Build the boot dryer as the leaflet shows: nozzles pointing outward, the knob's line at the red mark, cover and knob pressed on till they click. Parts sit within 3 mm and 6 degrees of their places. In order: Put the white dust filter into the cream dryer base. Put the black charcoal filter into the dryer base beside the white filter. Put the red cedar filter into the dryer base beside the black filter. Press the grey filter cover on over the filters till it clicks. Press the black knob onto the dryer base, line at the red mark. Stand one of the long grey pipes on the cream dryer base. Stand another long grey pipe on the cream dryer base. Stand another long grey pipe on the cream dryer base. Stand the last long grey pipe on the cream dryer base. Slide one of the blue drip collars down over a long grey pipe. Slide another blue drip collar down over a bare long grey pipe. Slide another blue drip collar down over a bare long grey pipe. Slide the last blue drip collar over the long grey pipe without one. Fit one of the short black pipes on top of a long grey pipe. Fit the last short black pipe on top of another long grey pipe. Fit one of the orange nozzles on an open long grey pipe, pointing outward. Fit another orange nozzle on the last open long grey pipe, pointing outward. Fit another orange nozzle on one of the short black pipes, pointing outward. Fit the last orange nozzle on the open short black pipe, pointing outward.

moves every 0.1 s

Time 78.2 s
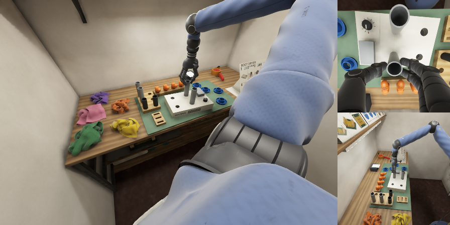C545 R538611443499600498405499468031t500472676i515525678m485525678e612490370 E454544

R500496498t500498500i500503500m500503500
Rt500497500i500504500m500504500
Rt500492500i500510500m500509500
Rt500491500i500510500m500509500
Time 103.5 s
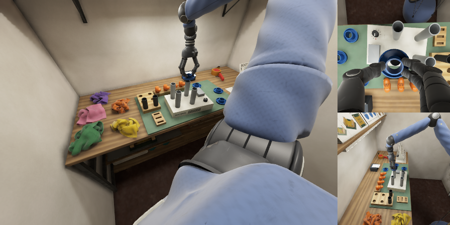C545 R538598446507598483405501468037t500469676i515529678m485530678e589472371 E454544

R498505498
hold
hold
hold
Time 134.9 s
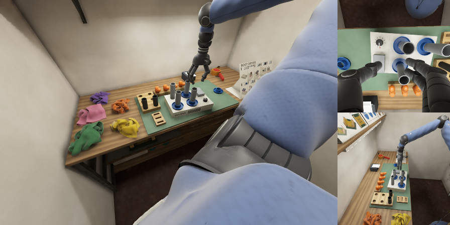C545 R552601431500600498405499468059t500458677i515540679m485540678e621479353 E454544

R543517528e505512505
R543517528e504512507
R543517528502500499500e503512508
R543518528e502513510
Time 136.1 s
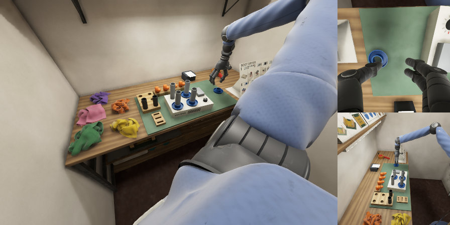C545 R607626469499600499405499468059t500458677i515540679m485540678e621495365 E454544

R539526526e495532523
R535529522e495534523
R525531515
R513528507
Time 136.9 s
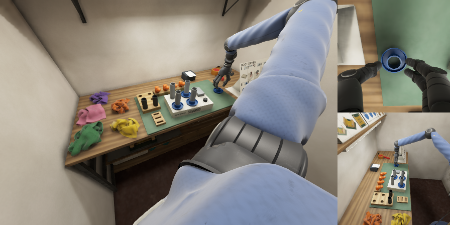C545 R620641478500600500405500468059t500458677i515540679m485540678e620509373 E454544

R500507499t500504500i500495499m500496500
R500516500t500505500i500494500m500495500
R500518499t500505500m500495500
R500514498t500505500i500495500m500495500
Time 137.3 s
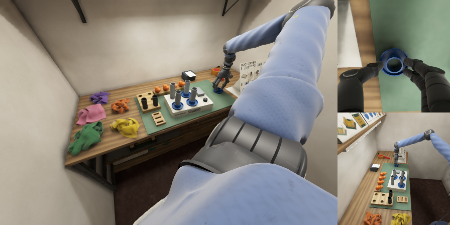C545 R620647479500600500405500468050t500463677i515534679m485536678e620513375 E454544

R500506498t500505500i500494500m500495500
Rt500505500i500494500m500495500
Rt500505500i500494500m500495500
Rt500505500i500499500m500495500
Rt500501500i500498500m500499500
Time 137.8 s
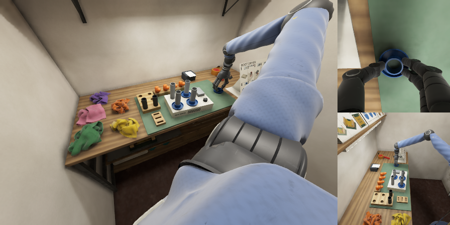C545 R620648479500600500405500468040t500468677i515530679m485530679e621514375 E454544

Rt500506498i500494498m500496498
Rt500511496i500489497m500491497
Rt500513496i500488497m500490497
R499496498t500513496m500490498
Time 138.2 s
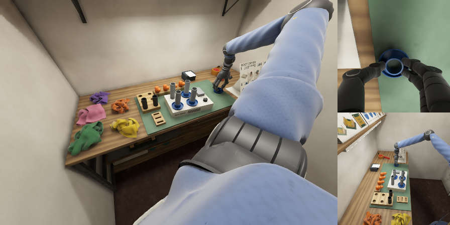C545 R620649479500600500405500468038t500469676i515529678m485530678e621514375 E454544

R499484498i500489497
R498470497
R492457495499500500500t500514496i500488496m500490497
R485451492
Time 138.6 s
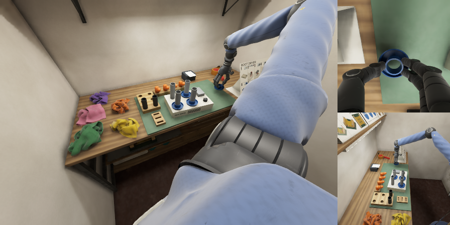C545 R617636478500600500405500468037t500469676i515528678m485529678e620507373 E454544

R477450490498500500500m500489497
R470455487498500499500
R463462485497500499500
R458467483
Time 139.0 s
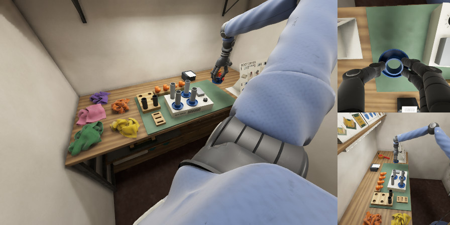C545 R605618473502600498405501469037t500469676i515528678m485529678e617495369 E454544

R454472482497499500500e485482500
R453475480497499500500e484484502
R451478480497500500500e484487504
R451480479497500500500
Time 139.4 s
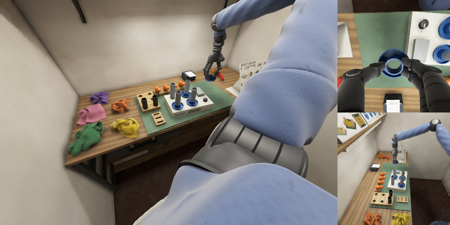C545 R587610466503600495405501468037t500469676i515528678m485529678e612486367 E454544

R451481479497500500500
R451481479497500500500
R451480480497500500500
R451480480496500500500
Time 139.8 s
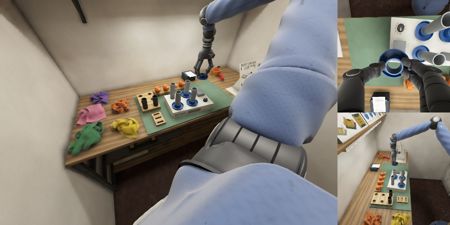C545 R565601457504600491405501468037t500469676i515528678m485529678e606480367 E454544

R451481480
R451481480497500500500
R452481479497500500500
R451480480497500500500
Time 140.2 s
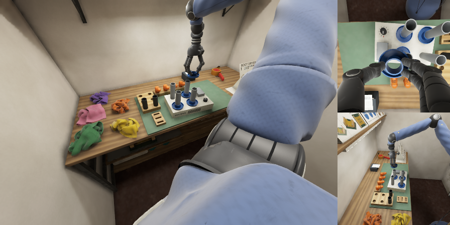C545 R545594449505599488405501468037t500469676i515528678m485529678e598475368 E454544

R451481480497500500500
R450483479497500500500e472490506
R449486479e473492507
R450492479498500501500e474496509
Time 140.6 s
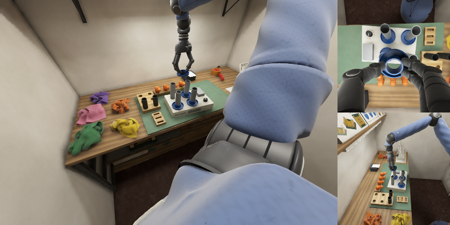C545 R524587441506599485405501468037t500469676i515528678m485529678e587469369 E454544

R454505481497500501500e477504515
R460519483
R473528489
R488528494499500501500
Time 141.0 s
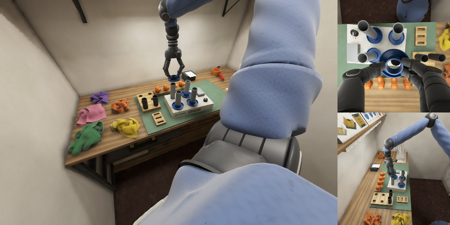C545 R510596436507598483405501468037t500469676i515528678m485529678e580471374 E454544

R497517497
R499505497
hold
hold
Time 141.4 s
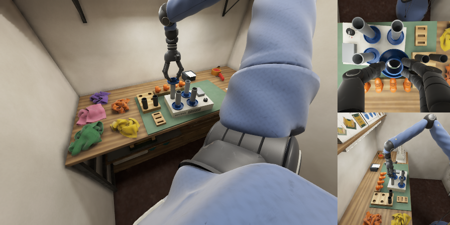C545 R509599435506598482405500468037t500469676i515528678m485529678e580474376 E454544

R499500499
R498502499
R498503498
R499502498
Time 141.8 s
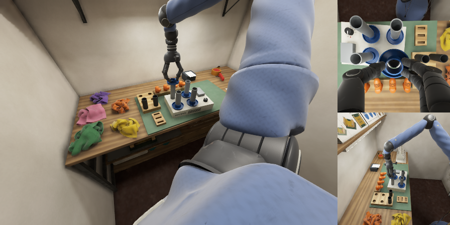C545 R509601435506598482405500468037t500469676i515528678m485529678e579474377 E454544

R501501496
R502501493501500500500
R502501493505500502500
R501501494509500503500
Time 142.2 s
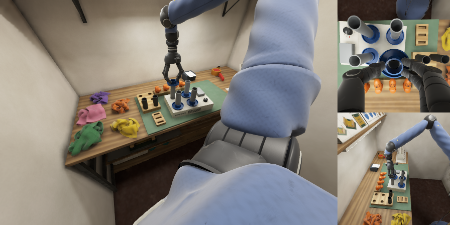C545 R509602434505599485405500468037t500469676i515528678m485529678e583475376 E454544

R502502495512501504500
R501503496513500504500
R500502497508500503500
R499499498503500501500
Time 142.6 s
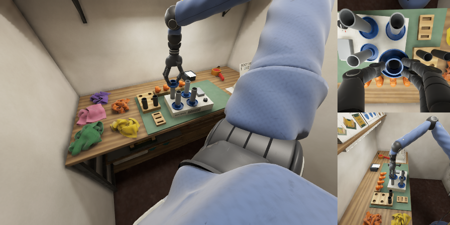C545 R509604433500600500405500468037t500469676i515528678m485529678e595479373 E454544

hold
hold
R500511498
R500524498
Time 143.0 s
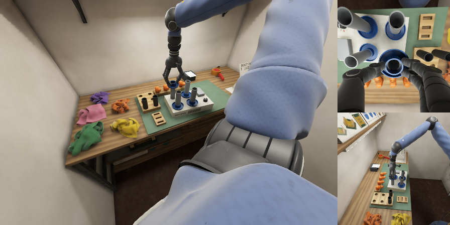C545 R509607433500600500405500468037t500469676i515528678m485529678e595480374 E454544

R501533499
R500533499
R500534499
R500533498
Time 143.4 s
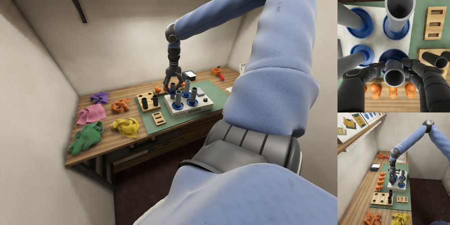C545 R509622433500600500405500468037t500469676i515528678m485529678e594487379 E454544

R500530498
R500525498
R500520498
R500514499
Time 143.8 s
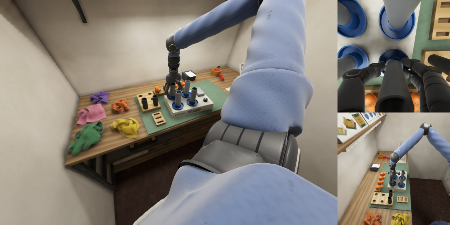C545 R509632433500600500405500468037t500469676i515528678m485529678e592493383 E454544

R500507499
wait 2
R500499498t500511497i500491498m500492498
R500498498t500504499i500497499m500497499
R500497498t500499500i500501500m500501500
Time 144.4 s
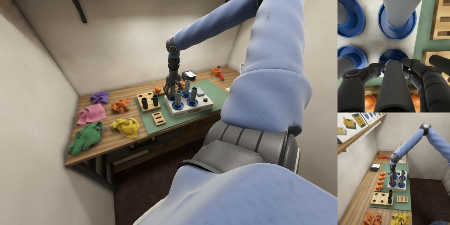C545 R509634433500600500405500468038t500468676i515528678m485529678e592494384 E454544

R500496498t500498500i500502500m500502500
Rt500497500i500503500m500503500
R500497499t500496500i500504500m500504500
Rt500494500i500507500m500506500
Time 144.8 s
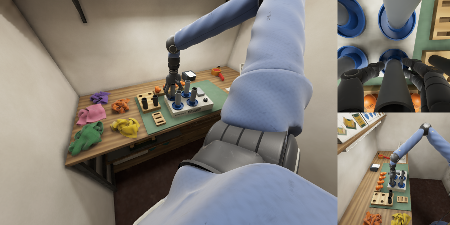C545 R509633433500600500405500468046t500464676i515532678m485533678e592493384 E454544

Rt500497500
Ri500504500
R500496498
R500486498
